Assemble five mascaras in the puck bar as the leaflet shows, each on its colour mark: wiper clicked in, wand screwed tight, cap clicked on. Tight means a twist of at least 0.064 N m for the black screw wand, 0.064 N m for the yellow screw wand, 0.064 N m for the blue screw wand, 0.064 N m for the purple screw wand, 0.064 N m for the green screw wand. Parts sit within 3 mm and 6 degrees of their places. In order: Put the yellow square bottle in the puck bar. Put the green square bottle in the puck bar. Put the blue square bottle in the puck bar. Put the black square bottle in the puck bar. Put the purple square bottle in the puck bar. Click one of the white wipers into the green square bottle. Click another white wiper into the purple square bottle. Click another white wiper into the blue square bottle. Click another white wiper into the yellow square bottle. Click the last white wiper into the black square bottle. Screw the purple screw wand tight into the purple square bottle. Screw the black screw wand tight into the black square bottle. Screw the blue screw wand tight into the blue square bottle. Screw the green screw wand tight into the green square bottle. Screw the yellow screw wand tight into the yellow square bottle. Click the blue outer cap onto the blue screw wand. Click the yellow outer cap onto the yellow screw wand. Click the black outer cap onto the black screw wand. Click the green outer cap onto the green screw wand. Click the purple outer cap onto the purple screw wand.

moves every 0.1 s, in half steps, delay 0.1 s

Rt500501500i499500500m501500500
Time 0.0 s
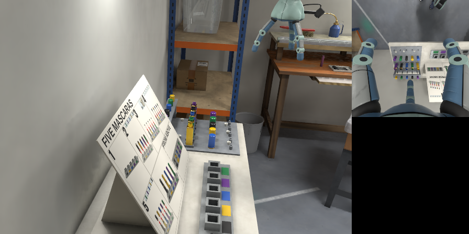C523 R579555513499600500440499420142t500418647i571541647m429541647e638469453

R507506492500508500500t500512500i490494500m510494500
R518516481500520500500
R537532459500540500500t500511499i491495499m509495499
R556548439500560500500t500507499i491495499m509495499
R568558428500572500500t500506500i490495500m510495500
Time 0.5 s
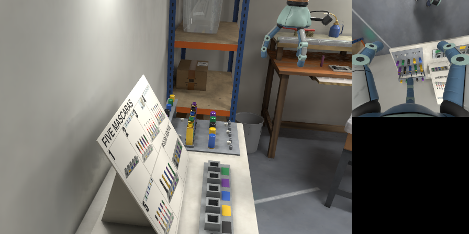C523 R586562505499600500420499440119t500432646i558534647m442534647e643467447

R572560422500576500500t500505500i490494500m510494500
R560550437499562498500t500506500i489494500m511494500
R541536456499544498500t500507500i490494500m510494500
R522520476499526498500t500508500i490494500m510494500
R508508491t500508500i490494500m510494500
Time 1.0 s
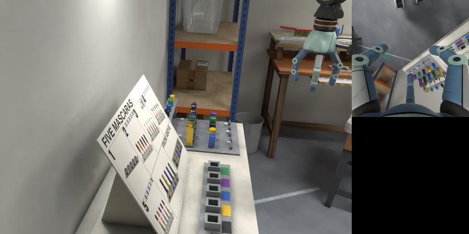C523 R600573490500600500401500486089t500442647i543525647m457525647e652464438

Rt500508500i490494500m510494500
Rt500509500i490494500m510494500
Rt500510500i490494500m510494500
Rt500512500i490494500m510494500
Rt500512500i491495500m509495500 B501499501
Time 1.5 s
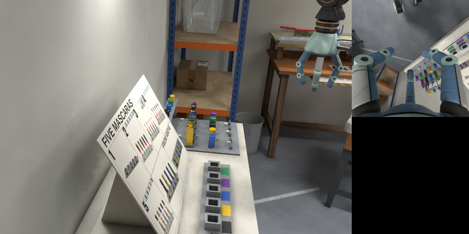C523 R600574490500600500401500487054t500459647i527516647m473516647e652464438

Rt500512500i496497500m504497500 B504496509
Rt500512500i496498500m504498500 B511491522
Rt500502500i496497499m504497499 B518485537
R499502506500500500500t500509497i484491494m516491494 B525480549
Rt500504499i496498498m504498498 B531476560
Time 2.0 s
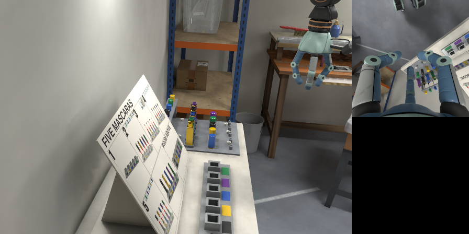C523 R592574493500600500403500477034t500470646i519511645m481511645e649464446

Rt500512496i490494495m510494495 B535473568
Rt500500502i508505503m492505503 B537472572
B538472573
B537472571
R497500500 B533475565
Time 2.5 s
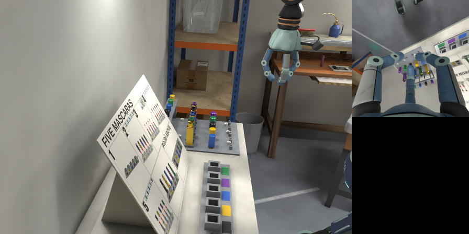C523 R569574498500600500413500450035t500474647i522513646m478513646e639464467

B529478557
B523482547
B516487533
B509492518
hold
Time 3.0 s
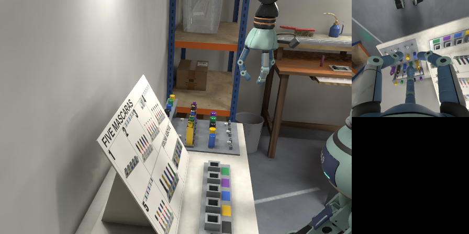C523 R558574498500600500421500439036t500474647i522513646m478513646e630464478

hold
hold
hold
hold
R484504502
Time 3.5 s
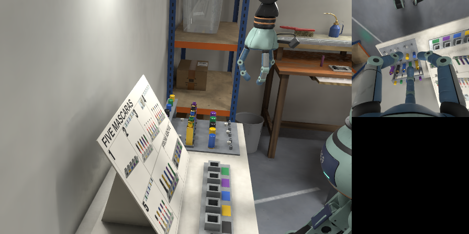C523 R559574498500600500421500439036t500474647i522513646m478513646e630464478

R466512506
R439532509
R415554515
R404570516
R398580515
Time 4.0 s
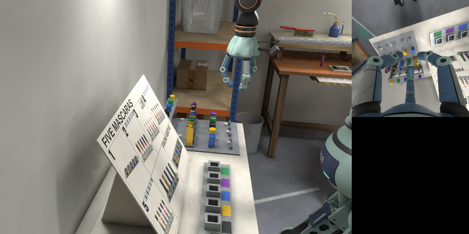C523 R541584500501600500421501439036t500474647i522513646m478513646e609469483

R398584515500498503500
R401584516
R408582515
R417580513501498502500
R440562508
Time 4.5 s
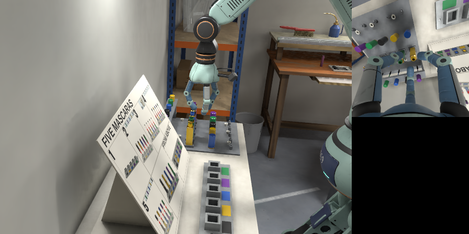C523 R516607505501600500421501438036t500474647i522513646m478513646e580487490

R465542504
R487520503
hold
R500500500
hold
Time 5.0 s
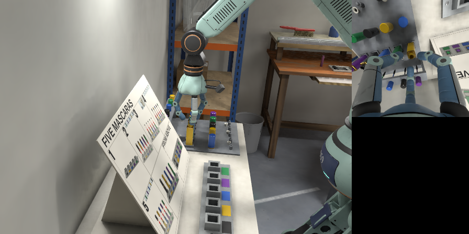C523 R512612505500600500422500438036t500474647i522513646m478513646e575491491

R500502500
R502508499
R502518496t500506500i496498500m504498500
R500528497
R502532499t500506500i496498500m504498500
R500528500t500506500i496497500m504498500
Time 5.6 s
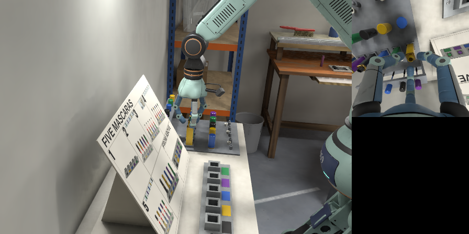C523 R512617505500600500422500438028t500479647i519512646m481511646e573494491

R500518500t500506500i496497500m504498500
R500510500t500506500i496497500m504497500
Rt500504498i496497498m504497498
Rt500510495i488493494m511493494
Rt500516491i481489489m518489489
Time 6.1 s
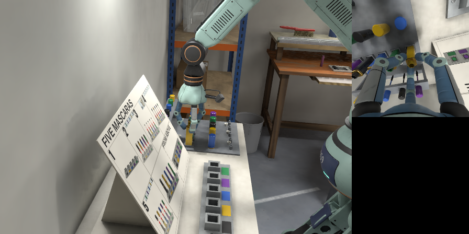C523 R512620505500600500422500438022t500482648i517510647m483510647e572495492

R500500500t500517491i481489488m519488488
R500486497
R501470492i482488489
R504454462m518488489
R508446428
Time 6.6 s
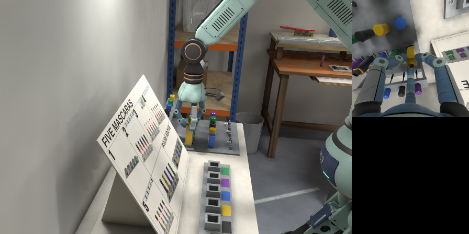C523 R512615501500600500422500438020t500484646i515510646m484510646e575492489

R510446401
R513452382
R513460376
R514466373
R514470373
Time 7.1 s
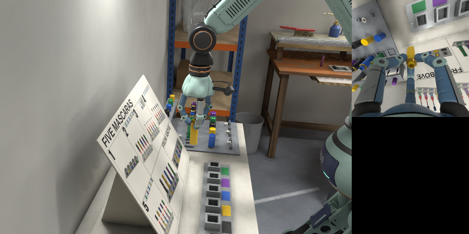C523 R515603474500600501422500438020t500484646i515510646m484510646e582484476

R514472371
R514474368498502501500
R514478371
R513484376
R511490383
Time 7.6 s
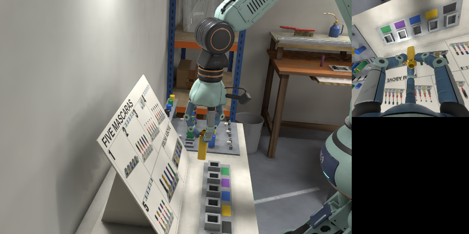C523 R519596439499600501421500439020t500484646i515510646m484510646e585483462

R509500413
R505506448
R502506476
hold
hold
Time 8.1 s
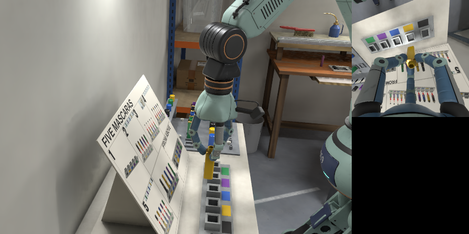C523 R520596422500600501421500439020t500484646i515510646m484510646e584485456

hold
R513522500499498498500
R526544498499496498500
R524562499
R514564499
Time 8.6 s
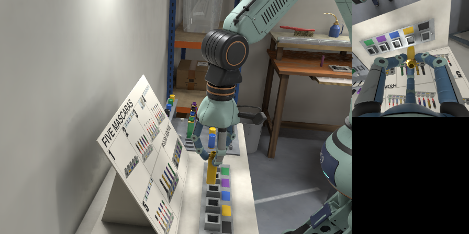C523 R524604422500600500422500437020t500484646i515510646m484510646e583486455

R507554500
R502538499i483487489m517487489
R500528500
R500522500
R500512500
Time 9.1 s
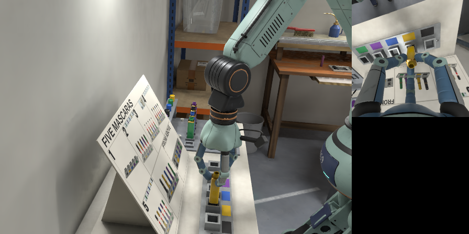C523 R525614422501600500422500437020t500483647i516510646m484510646e579491453

hold
hold
R500508500
R498518501
R498518501
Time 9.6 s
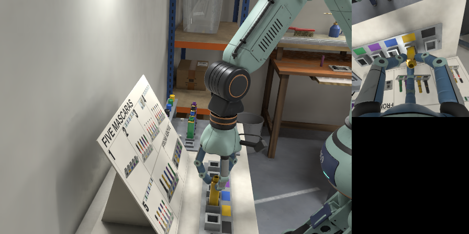C523 R525617422500600500422500437020t500483647i516510646m484510646e577492453

R500512500t500512494i487490492m513490492
R500506500t500504498i495497498m505497498
Rt500499500i501501500m499501500
Rt500497500i503502500m497502500
Rt500496500i504502500m496502500
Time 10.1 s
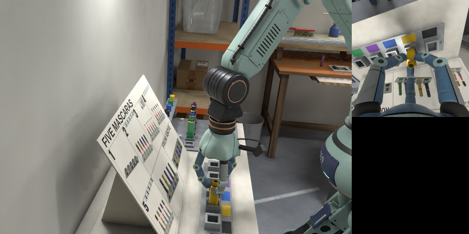C523 R525619422500600500422500437024t500481647i517511646m482511646e577493452

Rt500492499i507503500m493503500
Ri504502500m496502500
Rt500496500
hold
hold
R500496500
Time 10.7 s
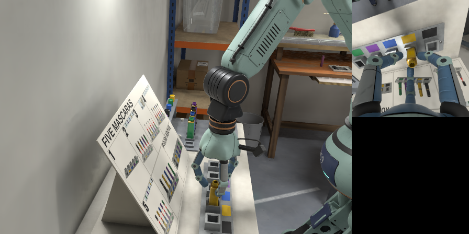C523 R525619422500600500422500437036t500474647i522513646m478513646e577493452

R498480501m500500501
R499464508
R495450536
R492442569
R488452600
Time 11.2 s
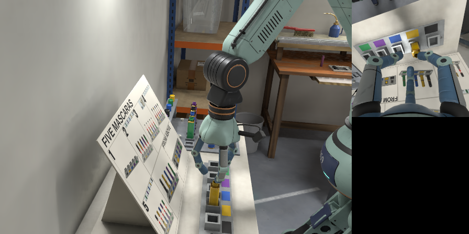C523 R524609429500600499422500437036t500474647i522513646m477513647e581487458

R484468621
R483482629
R483490632
R483500629
R484506631
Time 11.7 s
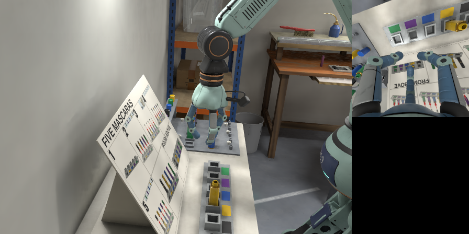C523 R520604463500600499422499437036t500474647i522513646m477513647e584483473

R484510631503502500500
R482512630
R483518629
R483522626
R483528619
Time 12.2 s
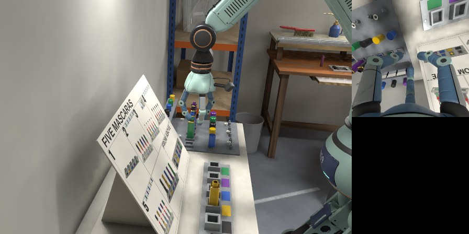C523 R516608498500600499422500438036t500474647i522513646m477513647e580487488

R483532609
R488532577
R494528545
R498518517
hold
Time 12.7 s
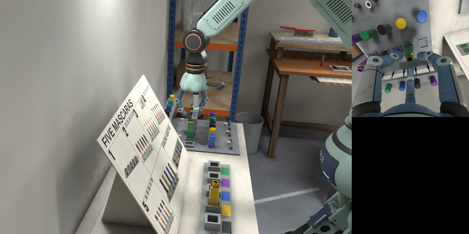C523 R513615517500600500422500438036t500474647i522513646m477513647e575493496

R500502500
hold
hold
R500506500
R500512500t500505500i497498501m505497500
R500520500
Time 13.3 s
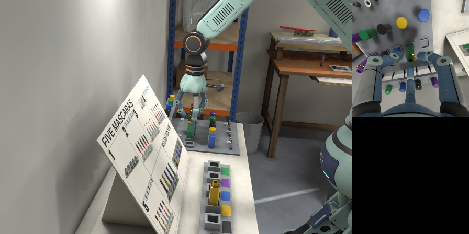C523 R513616517500600500422500438035t500475647i522513646m478513647e574494497

R500522500t500505500i496498500m505497499
R500518500t500505500i495497500m505497500
R500514500t500505500i495497500m505497500
Rt500505500i495497500
Rt500503499i496497498m504497498
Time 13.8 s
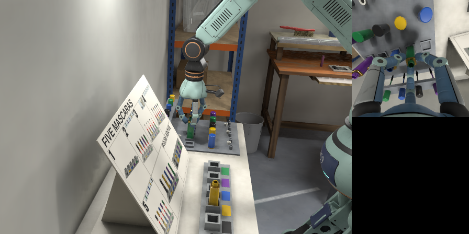C523 R513620517500600500422500438022t500481648i517510648m484510648e572496497

Rt500509495i489493493m512493493
Rt500515492i482489489m519489488
R500498500t500517491i480488488m520488487
R502486499
R502472493
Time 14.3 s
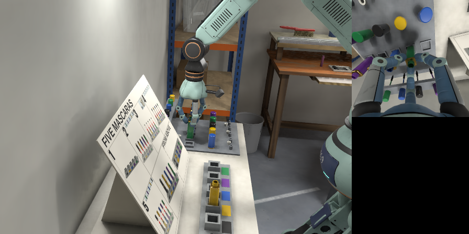C523 R513619517500600500422500438019t500482646i516509646m486509646e573495497

R509456465m518488488
R517444437
R525442408
R529446390499498498500
R531452383
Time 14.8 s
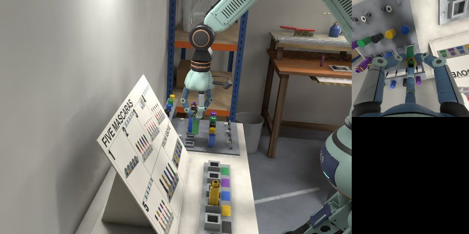C523 R519604495500600500422500437019t500482646i515509646m486509646e582484487

R531460383499498498500
R531466383
R528474392
R520490421
R512502450
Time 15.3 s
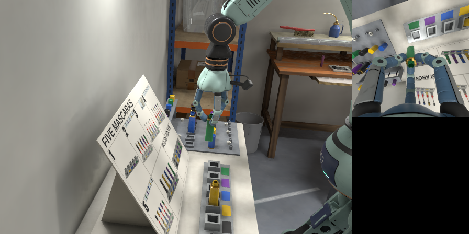C523 R526598469500600501422500437019t500482646i515509646m486509646e591478476

R506504478
R502502493
hold
Ri482488489m517487489
R500504500
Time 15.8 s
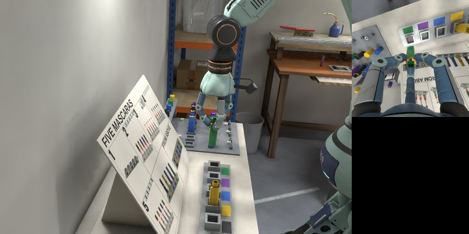C523 R526598466500600500422500437019t500482646i515509646m486509646e591478475

R509520498500498500500
R517538499
R516552501
R510556500
R504548499
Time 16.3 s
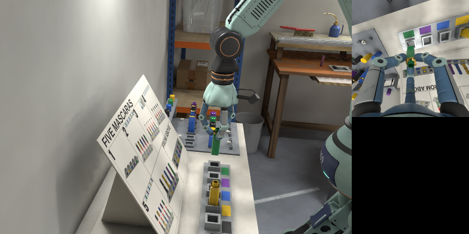C523 R529610466501600500423500436019t500482646i515509646m486509646e587481474

R502536499
R500528500
R500522500
R500512500
R500504500
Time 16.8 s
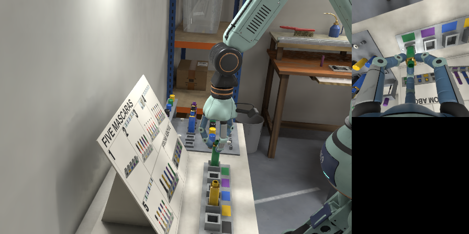C523 R529616466501600500423500436019t500482646i515509646m486509646e582484474

hold
hold
R500508500
R500516500
R498518501
R498512501t500512494i486490492m513490492
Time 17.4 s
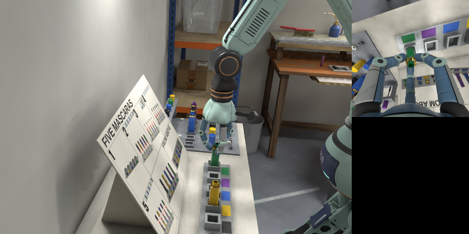C523 R529618466500600500423500436019t500482646i515509646m486509646e580485474

R500506500t500504499i495496498m505496498
Rt500499500i501501500m499501500
Rt500497500i503502500m497502500
Rt500496500i504503500m496503500
Rt500494500i506503500m493504500
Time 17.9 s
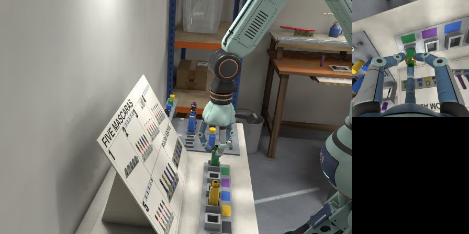C523 R529619466500600500423500436026t500478647i518511646m483510646e580486474

hold
Ri503501500m496502500
Rm499500500
hold
R500496500
R500482500
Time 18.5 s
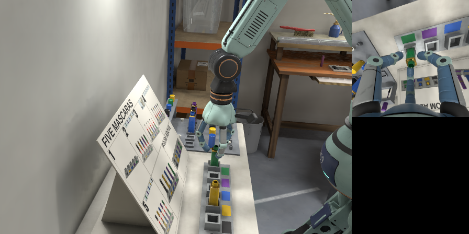C523 R529619466500600500423500436036t500474647i523513647m478513647e580486474

R499464506
R494448528
R485440557
R478454590
R474474614500502500500
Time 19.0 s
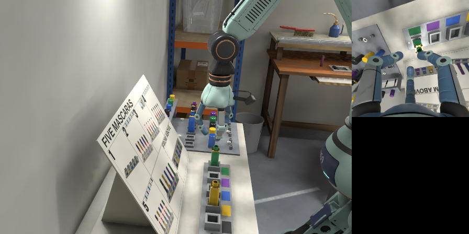C523 R527606478500600500423500436036t500474647i523513647m478513646e587481479

R471492623
R468504623
R469516624503502500500
R471522623
R472528615
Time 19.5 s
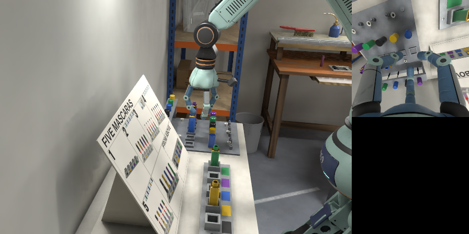C523 R519608511500600499422500438036t500474647i523513647m478513646e581487493

R474532604500502500500
R482532572
R490528543
R495516519
hold
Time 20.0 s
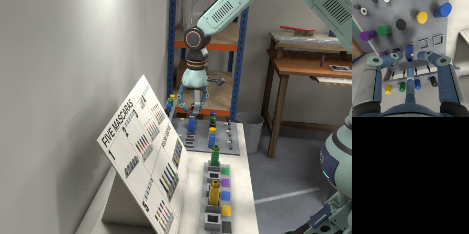C523 R515615529500600499421500438036t500474647i523513647m478513646e575495502

hold
hold
R500506497503500500500
R500512497t500506500i496498500m504498500
R500520497
R499522498i496498500m504498500
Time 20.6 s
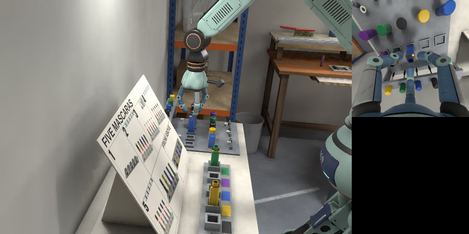C523 R515617528500600500421500438032t500476647i521512647m479512647e574496502

R500518500t500506500i496498500m504498500
R500512500t500505500i496498500m504498500
R500508500t500506500i496498500m504497500
Rt500503498i496498498m504497498
Rt500509495i489493494m511493494
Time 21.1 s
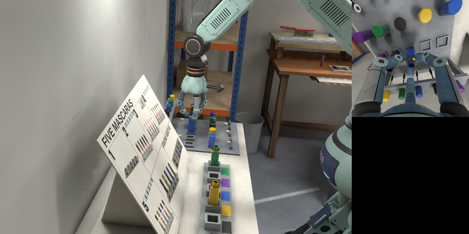C523 R515620528500600500421500438022t500482648i517510647m483510647e573497503

Rt500515492i482489489m518489489
Rt500517491i481488488m520488488
Rt500516492m519489489
R500492500
R500480497m518488489
